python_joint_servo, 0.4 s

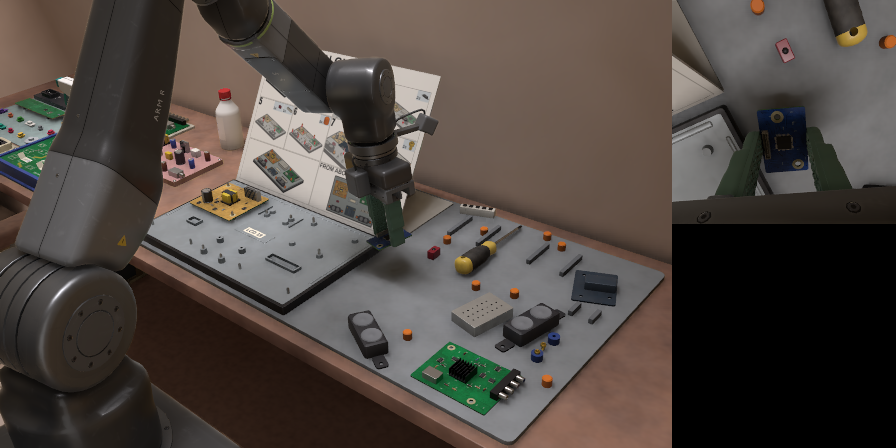R joints -11 44 90 -10 45 36, 569 7 774, 4 -11 -99, -31 -94 9, 36. Torso joints 351. Base. Camera -167 -620 1355, 61 61 -50, 68 -73 -7
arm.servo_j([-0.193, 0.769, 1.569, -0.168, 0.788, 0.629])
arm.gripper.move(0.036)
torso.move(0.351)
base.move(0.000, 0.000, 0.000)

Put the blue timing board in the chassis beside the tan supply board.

arm.servo_j([-0.341, 0.795, 1.493, -0.077, 0.884, 1.240])
arm.gripper.move(0.030)
